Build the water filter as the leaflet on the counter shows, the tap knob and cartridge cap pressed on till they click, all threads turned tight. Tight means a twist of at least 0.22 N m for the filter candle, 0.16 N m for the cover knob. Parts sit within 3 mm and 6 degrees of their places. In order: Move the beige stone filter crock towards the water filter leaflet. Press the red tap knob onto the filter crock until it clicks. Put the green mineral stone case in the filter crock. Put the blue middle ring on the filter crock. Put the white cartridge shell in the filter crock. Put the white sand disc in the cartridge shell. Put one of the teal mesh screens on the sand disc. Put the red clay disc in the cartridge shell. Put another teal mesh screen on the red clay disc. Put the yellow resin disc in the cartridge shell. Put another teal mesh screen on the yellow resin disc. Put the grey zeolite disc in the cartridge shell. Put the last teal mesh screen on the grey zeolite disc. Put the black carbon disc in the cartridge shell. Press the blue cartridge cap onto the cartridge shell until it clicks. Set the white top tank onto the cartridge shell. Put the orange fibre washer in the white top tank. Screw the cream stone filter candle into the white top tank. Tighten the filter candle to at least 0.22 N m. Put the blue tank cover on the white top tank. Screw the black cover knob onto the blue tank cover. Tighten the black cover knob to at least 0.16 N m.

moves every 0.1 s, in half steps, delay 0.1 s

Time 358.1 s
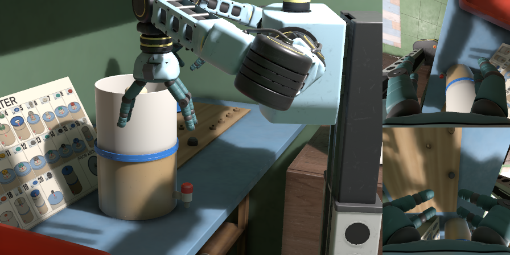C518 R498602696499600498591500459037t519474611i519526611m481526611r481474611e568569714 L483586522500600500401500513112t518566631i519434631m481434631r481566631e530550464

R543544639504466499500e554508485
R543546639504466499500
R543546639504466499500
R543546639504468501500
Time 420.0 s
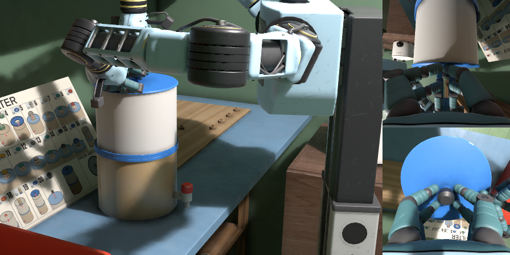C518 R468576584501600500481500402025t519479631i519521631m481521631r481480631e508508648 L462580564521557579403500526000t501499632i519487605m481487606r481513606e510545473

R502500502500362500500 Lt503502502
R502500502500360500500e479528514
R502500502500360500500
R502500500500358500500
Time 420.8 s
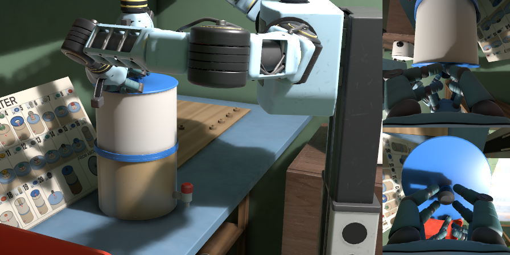C518 R468576584500600500597500476025t518480631i519520631m481520631r481480631e501517653 L462580564521557579403500526000t501500632i519487605m481487606r481513606e510545473

R502500502500358500500
R502500502500360500500
R502500502500360500500e487524503
R502498502500358500500
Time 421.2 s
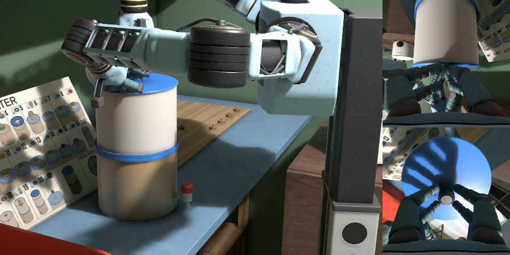C518 R468576585500600500586500551025t518480631i519520631m481520631r481480631e498522655 L462580564521557579403500526000t501500632i519487605m481487606r481513606e510545473

R502498502500358500500
R502498502500358500500
R502500502500358500500
R502500502500358498500
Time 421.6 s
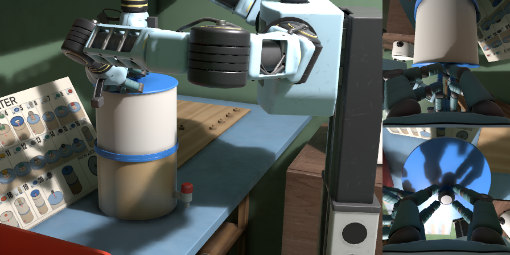C518 R468576585499600500524500597025t518480631i519520631m481520631r481480631e496526656 L462580564521557579403500526000t501500632i519487605m481487606r481513606e510545473

R502500502500358500500
R502500502500358500500e492520500
R502500502500358500500
R502500502500358500500
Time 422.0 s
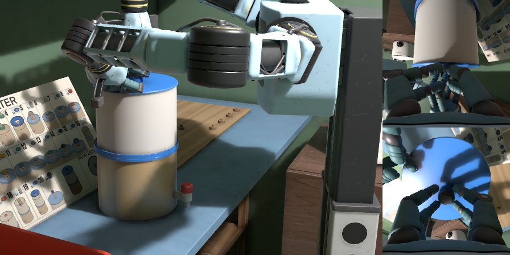C518 R468576585499600500448500586025t518480631i519520631m481520631r481480631e495530656 L462580564521557579403500526000t501500632i519487605m481487606r481513606e510545473

R502498500500360498500
R502498500500360498500 Lt503503503
R502498502500382498500
R502500502500424500500
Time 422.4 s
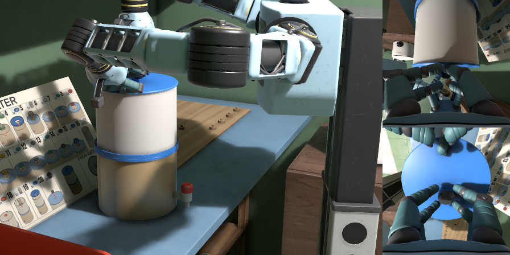C518 R468576585500600500403500524025t518480631i519520631m481520631r481480631e493534656 L462580564521557579403500526000t501499632i519487605m481487606r481513606e510545473

R502500502500462500500
R502500502 Lt503505503
Rt500505500i500494500m500495500r500505500
hold
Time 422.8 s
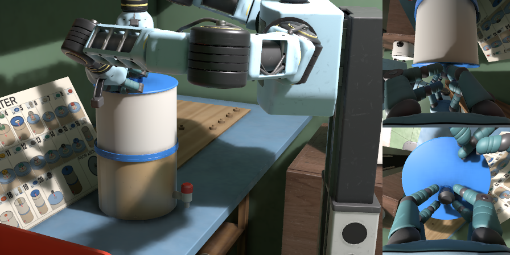C518 R468576584500600500400500491025t518480631i519520631m481520631r481480631e493535655 L462580564521557579403500526000t501499633i519487605m481487606r481513606e510545473

Rt500505500m500495500r500505500
Rt500505500i500494500m500495500r500505500
Rt500505500i500494500m500495500r500505500 Lt504504502
Rt500505500m500500499r500505500
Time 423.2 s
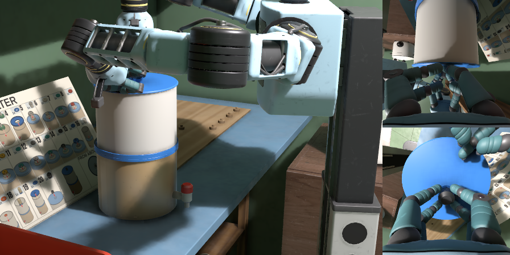C518 R468576584500600500400500491013t518485631i519514631m481515631r481485631e493535655 L462580564521557579403500526000t501500633i519487605m481487606r481513606e510545473

Rt500501500i500499500m500499500r500501500 Lt504505502
Rt500504498i500493497m500492497r500508497 Lt504504502
Rt500507496i500486493m500485494r500514493
Rr500513494 Lt503503502
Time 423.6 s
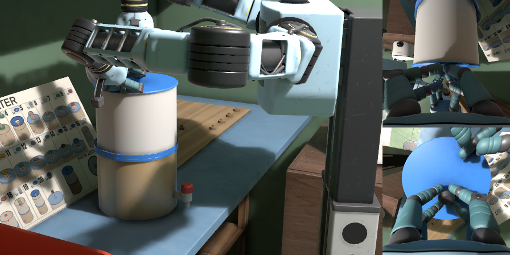C518 R468576585500600500400500491007t518489631i519511631m481514631r481487631e493535655 L462580564521557579403500526000t501500632i519487605m481487606r481513606e510545473

R502500502 Lt503502502
R502502502i500489495m500488495r500512495 Lt503502502
R502502502500524500500 Lt503501502
R502502502500566500500t500506498i500489495r500513494
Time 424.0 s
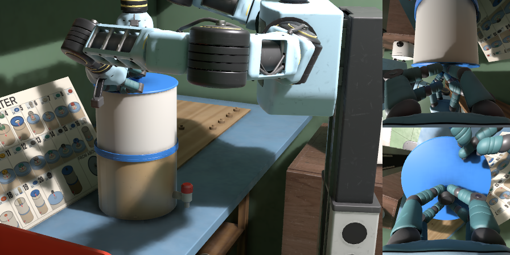C518 R468576585500600500400500491003t519490629i519509630m481511630r481489631e493535655 L462580564521557579403500526000t502500632i519487605m481487606r481513606e510545473

R502502502500604500500m500488495e506482501
R502502502500628502500t500507498i500488495m500487495r500513494 Lt503502502
R502502502500638502500t500508497i500486493m500485493r500515493
R502500502500640502500i500485493m500485493
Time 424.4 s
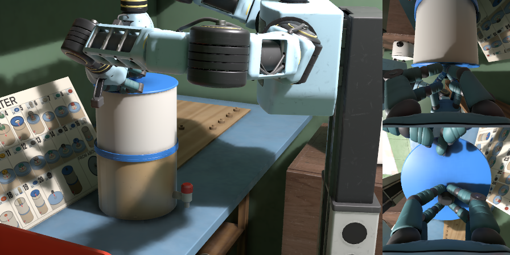C518 R468576585500600500410500544001t519491630i519508630m481511630r481489630e494533656 L462580564521557579403500526000t501499632i519487605m481487606r481513606e510545473

R502500502500642500500m500484493
R502500500500642500500
R502500500500642500500
R502500500500640502500e511474498 Lt503503503
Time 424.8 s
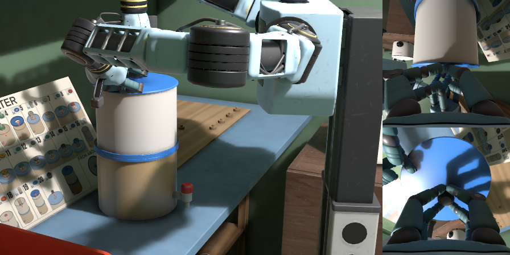C518 R468576585500600500468500595000t520493629i519507629m481510630r481489630e495530656 L462580564521557579403500526000t501499632i519487605m481487606r481513606e510545473

R502500500500640502500
R502500500500642502500
R502500500500642502500 Lt504504502
R502500500500642500500 Lt504505503
